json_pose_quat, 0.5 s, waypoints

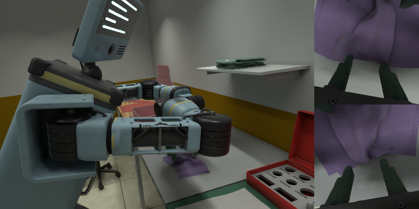R 396 0 52, 6 1 -100, 2 -100 -1, 44. L 497 5 50, -7 0 -100, -4 100 0, 44. Base. Camera 149 -725 466, 26 94 -24, 95 -29 -10
{"right": {"position": [0.396, 0.000, 0.052], "rotation": [0.006, -1.000, -0.012, -0.028], "gripper": 0.044}, "left": {"position": [0.497, 0.005, 0.050], "rotation": [0.037, 0.020, -0.999, 0.000], "gripper": 0.044}, "base": [0.000, 0.000, 0.000]}

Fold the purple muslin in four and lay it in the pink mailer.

{"right": {"position": [0.409, -0.034, 0.068], "rotation": [0.014, -0.960, -0.281, -0.015]}, "left": {"position": [0.522, 0.040, 0.067], "rotation": [0.024, 0.285, -0.958, 0.003]}}
